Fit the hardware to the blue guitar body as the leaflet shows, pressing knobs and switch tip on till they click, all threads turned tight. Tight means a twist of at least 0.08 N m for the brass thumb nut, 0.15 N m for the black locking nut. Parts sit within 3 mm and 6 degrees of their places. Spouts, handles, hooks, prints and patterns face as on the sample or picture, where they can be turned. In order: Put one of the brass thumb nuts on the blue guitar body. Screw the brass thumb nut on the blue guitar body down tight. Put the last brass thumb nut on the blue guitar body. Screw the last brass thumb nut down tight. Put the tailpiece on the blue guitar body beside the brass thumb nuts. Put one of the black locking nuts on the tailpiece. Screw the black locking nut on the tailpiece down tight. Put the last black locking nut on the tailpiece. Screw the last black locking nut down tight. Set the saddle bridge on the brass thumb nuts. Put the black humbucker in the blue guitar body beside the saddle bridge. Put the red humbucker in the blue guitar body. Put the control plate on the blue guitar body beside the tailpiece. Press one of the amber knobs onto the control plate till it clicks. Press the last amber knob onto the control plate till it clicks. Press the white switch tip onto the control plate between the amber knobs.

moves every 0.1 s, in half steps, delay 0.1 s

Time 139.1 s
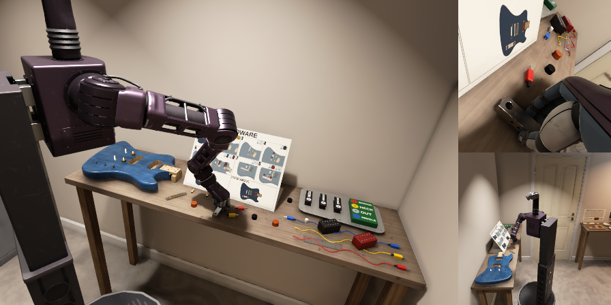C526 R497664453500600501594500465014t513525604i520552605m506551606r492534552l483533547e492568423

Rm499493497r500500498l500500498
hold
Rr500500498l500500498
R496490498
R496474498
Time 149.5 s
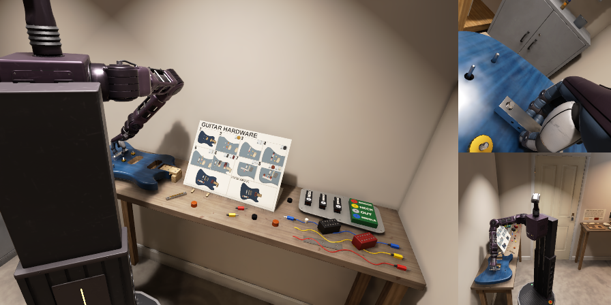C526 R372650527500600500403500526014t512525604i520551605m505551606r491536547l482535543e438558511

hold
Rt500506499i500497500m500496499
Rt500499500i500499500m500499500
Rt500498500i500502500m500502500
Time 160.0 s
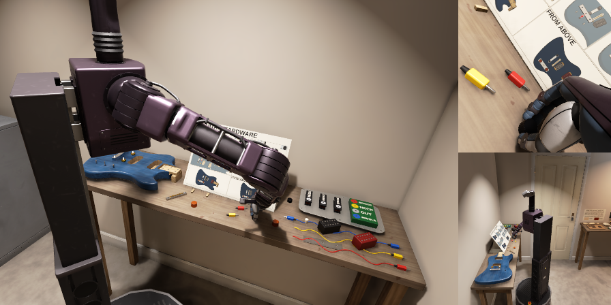C526 R529664442499600499499501600016t513523605i520550606m505553605r492534555l482532550e519574374

Rt501510498m500497499
Ri499494498m500495499l501500498
Ri499493498m500495498r500500498l501500498
Rr500500498
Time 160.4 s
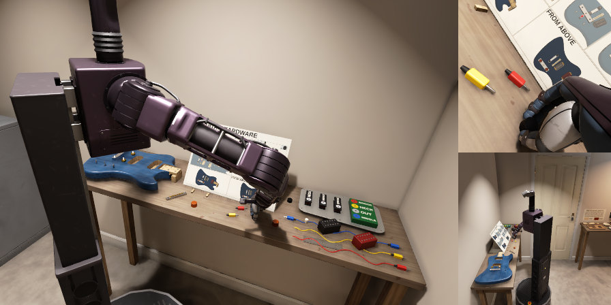C526 R529664442499600499499501600014t513525604i520551606m506553605r492534552l483533547e519574374

Ri499494498r500500498l500500498
R497488501
R497472501i499495498r500500498l500500498
R497450501
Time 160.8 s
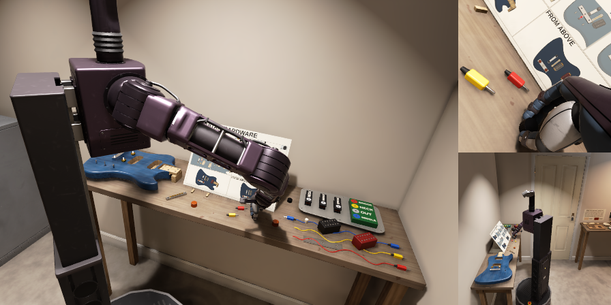C526 R529662442499600499499501600014t513525605i520550606m506552605r492534550l482533545e520572373

R497434501
R498416499r500501498l500501499
R497402501
R497392501
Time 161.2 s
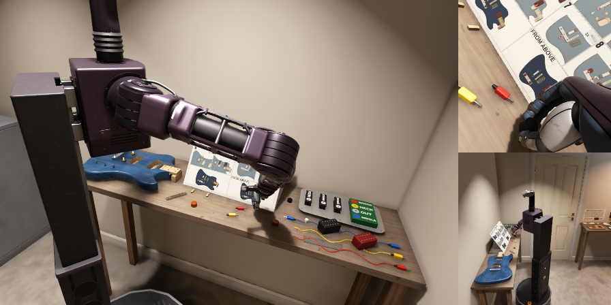C526 R530649442500600500499500600014t513525605i520550605m506552605r492534548l482533544e522563371

R496390500
R489402500500492500500
R475424498500480500500
R463452495500468500500
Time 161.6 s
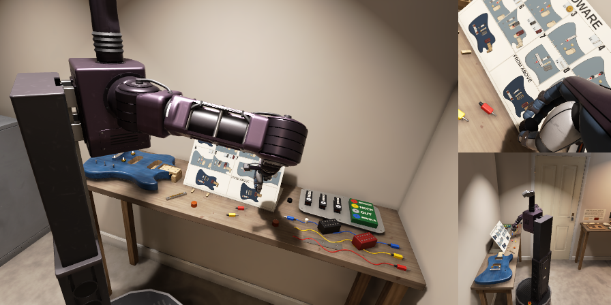C526 R529629442500600500496500600014t513525605i520550605m506552605r492535548l482534543e522552364

R459476494502462501500
R457492493501460503500
R457498493499460502500
R457500493500462500500
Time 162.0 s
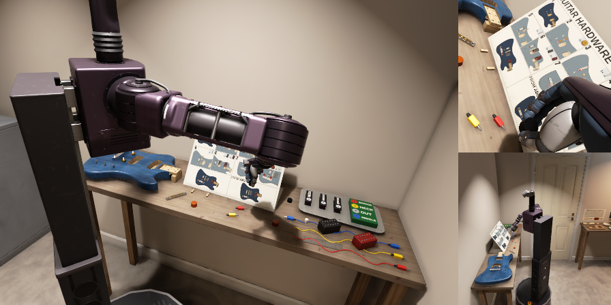C526 R521625441499600500471500596014t513525605i520550605m506552605r492535548l482534543e521551361

R457500495500460500500
R466500494498454499500
R481500499500438500500e507510529
R494500500500428500500
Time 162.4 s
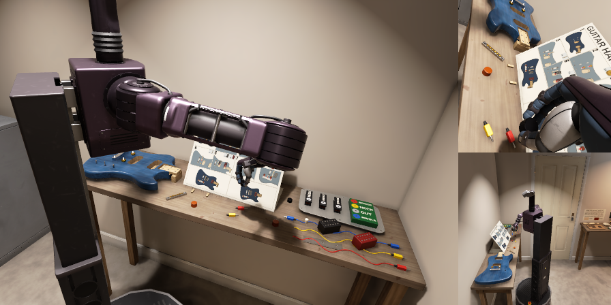C526 R514625439500600499444500583014t513525605i520550605m506552605r492535548l482534543e521553362

R498500504500422500500
R498500504500422500500
R497500501500420500500e509502565
R497498501500436500500
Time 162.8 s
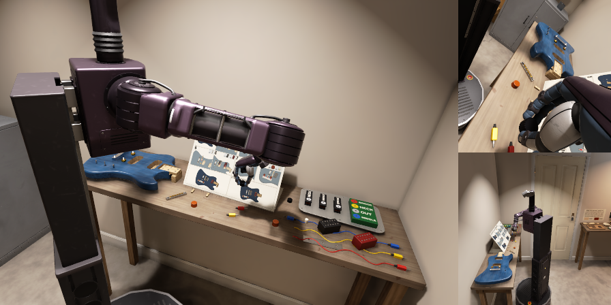C526 R514625439499600500408499538014t513525605i520550605m506552605r492535548l482534543e524556374

R497498501500464500500
hold
hold
Rt501510497m499497499r499501499l500501500
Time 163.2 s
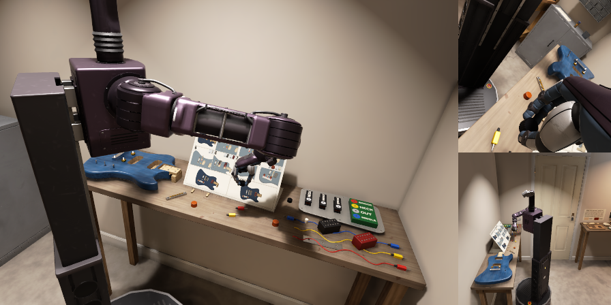C526 R514625440499600500403499523014t513525605i520550605m506552605r492535548l482534543e524556378

hold
B500500504
B499501511
B498503519
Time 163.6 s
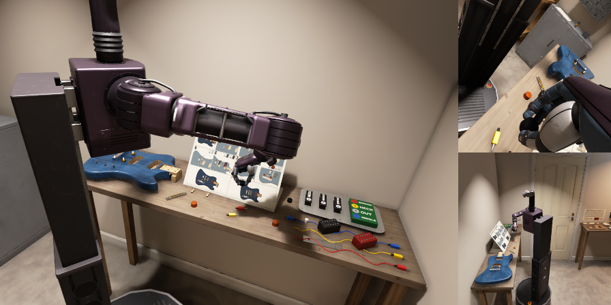C526 R514625441499600500402499522013t513526604i520550606m505553605r491535547l482535543e524556380

B496504527
B496505535
B495505542
B494506549
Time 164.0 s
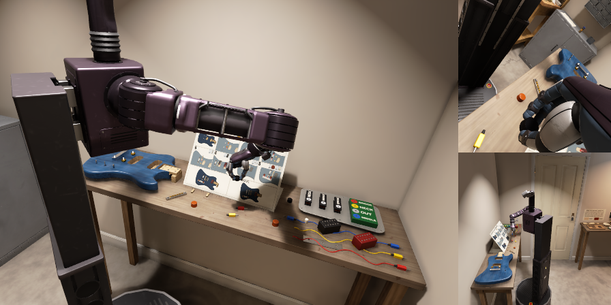C526 R508625451499600500401499513013t513526604i520550606m505553605r491535547l482535543e524556391

B493507556
B492508563
B492508567
B491508573
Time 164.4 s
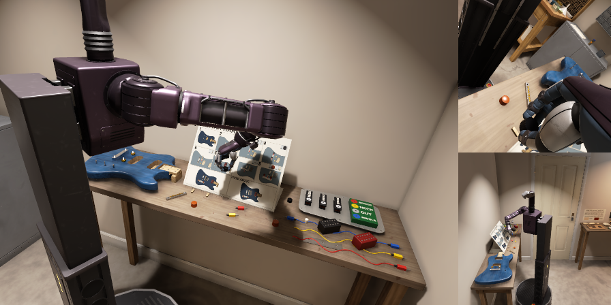C526 R497625466499600500400499498013t513526604i520550606m505553605r491535547l482535543e523556406

B491509578
B490510581
B490510584
B489510587
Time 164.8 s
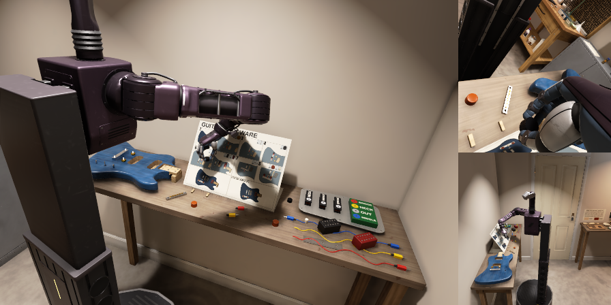C526 R474625486499600499404499473013t513526604i520550606m505553605r491535547l482535543e512556438

B489510588
B489511588
B489511587
B489511588
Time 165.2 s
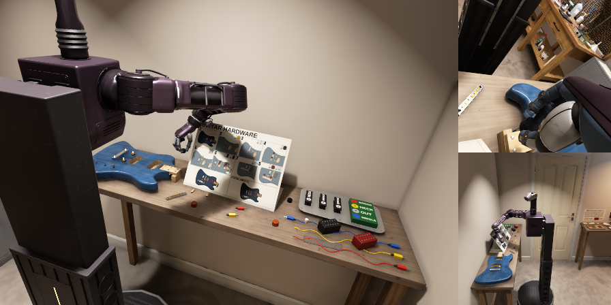C526 R447625501499600499414499450013t513526604i520550606m505553605r491535547l482535543e496556463

B489510586
B490510583
B490509579
B491509576
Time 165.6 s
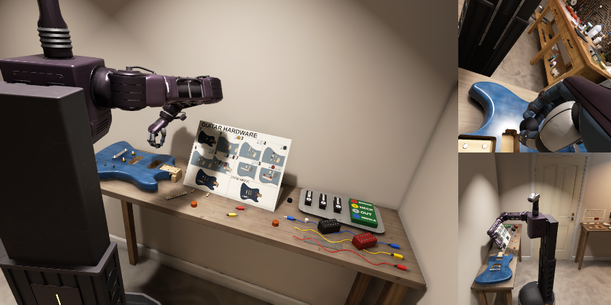C526 R418625507500600499428499430013t513526604i520550606m505553605r491535547l482535543e475556483

B491508572
B492508567
B493508561
B493507556
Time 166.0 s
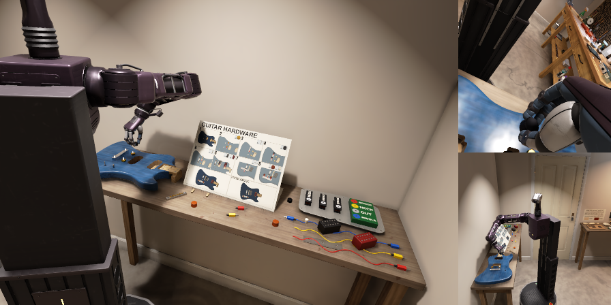C526 R394625508500600499443499418013t513526604i520550606m505553605r491535547l482535543e454556495

B494506548
B495505540
B496504533
B497503526
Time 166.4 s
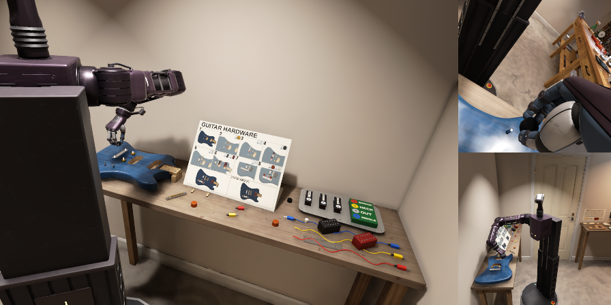C526 R380625506500600499453499412013t513526604i520550606m505553605r491535547l482535543e443556499

B498502518
B499501510
hold
hold
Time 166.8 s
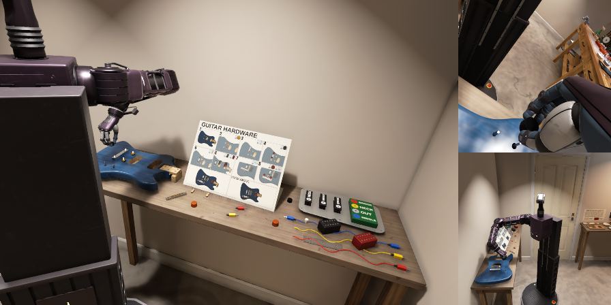C526 R375625504500600499457499410013t513526604i520550606m505553605r491535547l482535543e437556501

Rt500509498m501496499r500501500
hold
hold
R486498527
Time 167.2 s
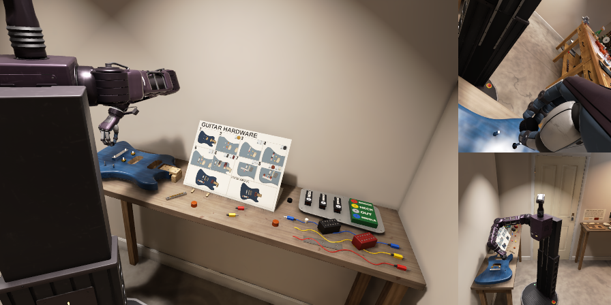C526 R375625504500600499457499410014t512525604i520550606m506553605r491536547l482535543e437556501

R475502554503500499500
R469520569e434514513
R472542562501498498500e427518508
R481560540e438528502
